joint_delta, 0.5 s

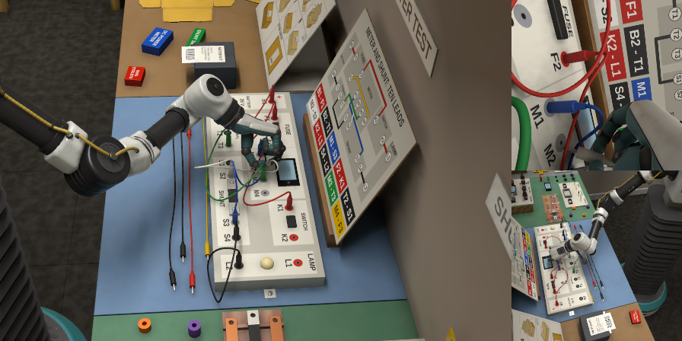R joints 3 45 74 -7 -75 40, 326 -689 62, -45 -39 -80, 62 -78 4, 0, tips 17 36 106, 20 56 108, 7 45 63, -10 43 56, -22 42 51. Torso joints 462. Base. Camera -770 -922 1131, 70 17 -69, 27 -96 3

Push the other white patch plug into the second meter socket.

R495500501500503510500t503515492i502486491m500500500r500499501l500500500 B500500500
